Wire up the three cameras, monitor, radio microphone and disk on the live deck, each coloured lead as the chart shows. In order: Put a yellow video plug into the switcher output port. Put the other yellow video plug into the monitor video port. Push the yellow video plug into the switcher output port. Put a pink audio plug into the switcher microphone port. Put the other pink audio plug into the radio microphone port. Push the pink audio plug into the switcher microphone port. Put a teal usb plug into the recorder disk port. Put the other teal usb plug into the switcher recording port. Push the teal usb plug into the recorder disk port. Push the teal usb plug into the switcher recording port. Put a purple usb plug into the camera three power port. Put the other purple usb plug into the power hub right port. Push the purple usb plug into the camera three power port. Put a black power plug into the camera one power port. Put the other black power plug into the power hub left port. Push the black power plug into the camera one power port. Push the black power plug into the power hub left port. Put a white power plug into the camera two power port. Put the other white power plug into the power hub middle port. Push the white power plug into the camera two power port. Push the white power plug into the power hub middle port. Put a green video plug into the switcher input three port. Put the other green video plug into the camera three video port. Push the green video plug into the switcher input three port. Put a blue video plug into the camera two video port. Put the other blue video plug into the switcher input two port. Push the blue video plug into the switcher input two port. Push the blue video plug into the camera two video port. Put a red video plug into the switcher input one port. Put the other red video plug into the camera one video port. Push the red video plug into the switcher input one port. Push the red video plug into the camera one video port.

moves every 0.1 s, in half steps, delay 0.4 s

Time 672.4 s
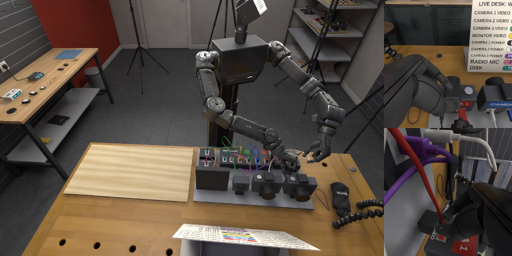C543 R606712394494565424600500492000t514527605i516540605m505538554r491535548l482535544e520655450 L614675389438579494475488596009t512476604i513446605m506464562r492467556l482468550e650653487

Rt501518494i503488494
R488500484i502489495
R490500496t500512496i501496498m500499503r500500501l500500501e500494498
R490500504t499503498i499508500m500500505r500499503l500499503
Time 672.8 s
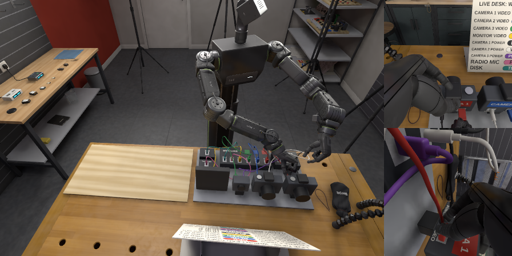C543 R607712394493565424600500491000t513527606i515539604m505538553r491536547l482535543e521655451 L614675390438578494475488596009t512476604i513446605m506464562r492467556l482468550e650653487

R492500506t499497499i498514501m500498507r500499505l500499504
Ri498514500m500499506
Ri498513501m500500502
Ri498511501m500500502r500500502l500500501
Ri499504501m500500502l501500501
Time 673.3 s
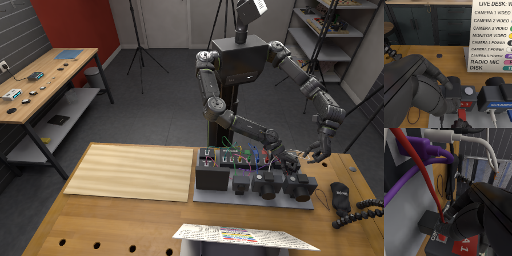C543 R606712394493565424600500491000t513528605i515542605m505537555r492536549l481534544e520655450 L614675389438579494475488596009t512476604i513446605m506464562r492467556l482468550e650653487

Ri500498500m500500502r500500502l501500501
Rl500500501
Ri500497500l500500501 Lt500501500i500499500
R498490504r500499501l500500501 L510492514t500507500i500493500
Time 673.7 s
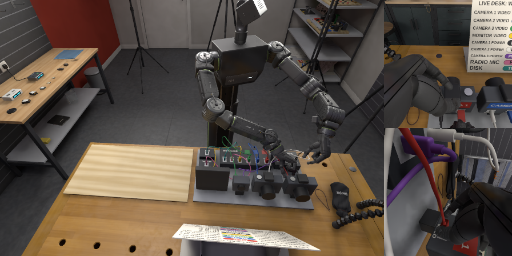C543 R606712394493564424600500491009t512525604i513557605m505536560r492535553l481534547e519654450 L613675389438579494475488596009t512476604i513446605m506464562r492467556l482468550e650653487

R498478508 L526484530t500512500i500488500
R498460512 L548474552t500512500i500488500
R496442516 L563466574500498500500
R492424518 L573462593500496500500
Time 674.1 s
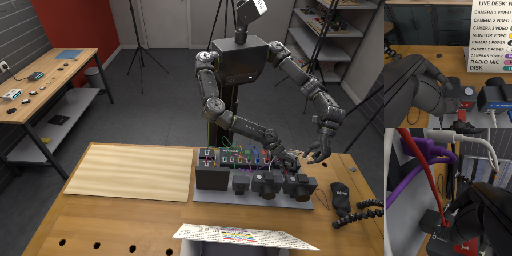C543 R606712394493564424600500491009t513524604i513555605m506536562r492535555l482533549e519654450 L613675389438579494475488596009t512476604i513446605m506464562r492467556l482468550e651653487

R486408520 L577462605500490500500e591502585
R476402522 L573466613500486500500
R464402524e452434488 L567470617502482500500
R456414524 L555476610502482500500
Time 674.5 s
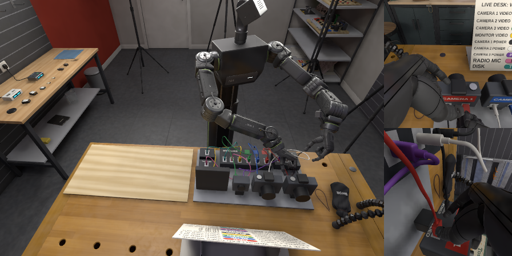C543 R606708395493564424600500491008t513524604i513554605m506536562r492534555l482533549e518652449 L619672395439579494475488596027t512488605i513433605m506464563r492467556l482468550e658654492

R452430522 L545478594502484500500
R462454518 L529484568502488500500
R474476510
R488490504
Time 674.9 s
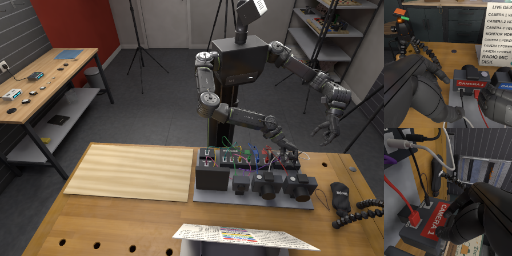C543 R602691399493564424600500491008t513524604i513554605m506536562r492534555l482533549e509641447 L632666413440579488467489594029t512489604i513432605m506464563r492467556l482468550e675654511

hold
hold
hold
L498498504
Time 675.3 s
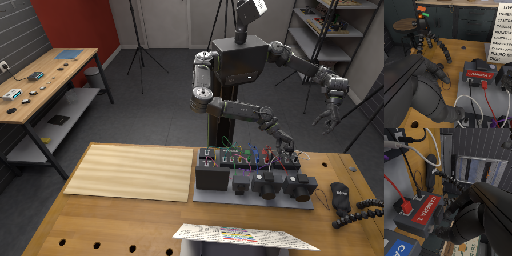C543 R597684401493564424600500491008t513524604i513554605m506536562r492534555l482533549e505637446 L637664423441579484460488591029t512489604i513432605m506464563r492467556l482468550e679653519

hold
R496498502
hold
hold
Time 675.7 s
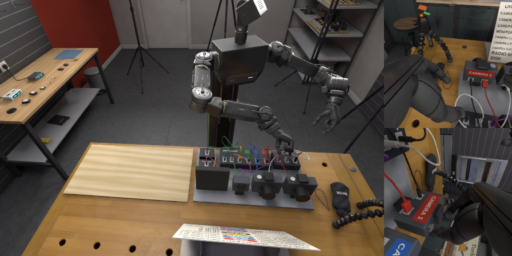C543 R596684401493564424600500491008t513524604i513554605m506536562r492534555l482533549e504637446 L638664424440579485460488591029t512489604i513432605m506464563r492467556l482468550e680653519

R496498502
L496498504
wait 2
R476490508504502500500t500496500i500504500 L508498516
R450480514506504498500t500490500i500510500 L520496534500498500500
R418468521510506498500t500487500i500513500 L534494556500494500500
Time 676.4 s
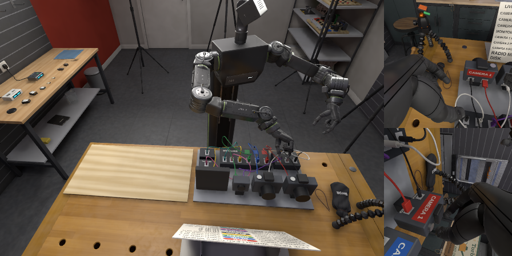C543 R596684401493564424600500491008t513524604i513554605m506536562r492534555l482533549e504637446 L638664424440579485460488591029t512489604i513432605m506464563r492467556l482468550e680653519

R394460527512508498500 L543490572500492500500
R378454531516508498500e390458529 L551490584500492500500
R370450533518510498500e382456541 L557490590500492500500
R366450533518510496500e382456551 L559492590500492500500
